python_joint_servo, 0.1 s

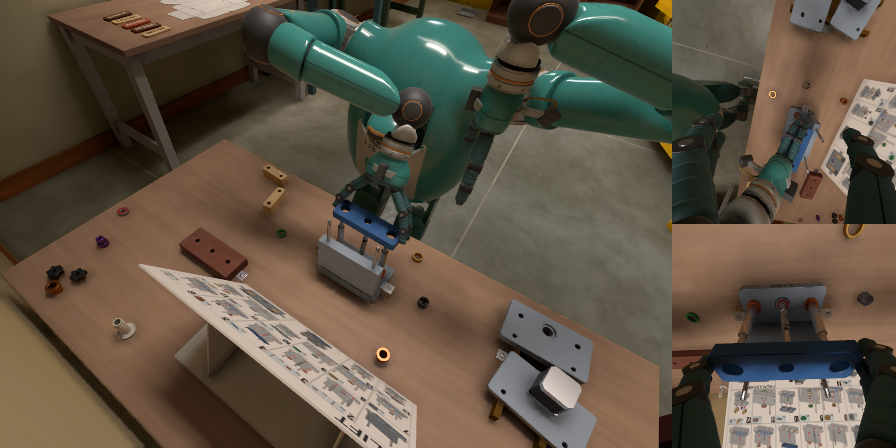R joints 117 24 -84 109 -99 84 -160, 383 90 166, 41 0 -91, -2 100 0, 126, tips 0 -80 142, 12 84 141, -12 84 141. L joints 113 83 -61 122 -55 104 83, 319 224 333, 1 0 -100, 98 22 0, 126, tips 0 75 145, 12 -74 147, -12 -74 147. Torso joints 473. Base. Camera 821 271 682, -56 -34 -75, -57 82 6
right.servo_j([2.048, 0.417, -1.461, 1.900, -1.734, 1.462, -2.787])
right.gripper.move(0.126)
right.move_thumb(0.000, -0.080, 0.142)
right.move_index(0.012, 0.084, 0.141)
right.move_middle(-0.012, 0.084, 0.141)
left.servo_j([1.967, 1.455, -1.065, 2.128, -0.962, 1.814, 1.448])
left.gripper.move(0.126)
left.move_thumb(0.000, 0.075, 0.145)
left.move_index(0.012, -0.074, 0.147)
left.move_middle(-0.012, -0.074, 0.147)
torso.move(0.473)
base.move(0.000, 0.000, 0.000)

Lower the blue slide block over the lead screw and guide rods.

right.servo_j([2.019, 0.409, -1.487, 1.916, -1.781, 1.432, -2.782])
right.move_thumb(0.000, -0.047, 0.150)
right.move_index(0.012, 0.057, 0.149)
right.move_middle(-0.012, 0.053, 0.150)
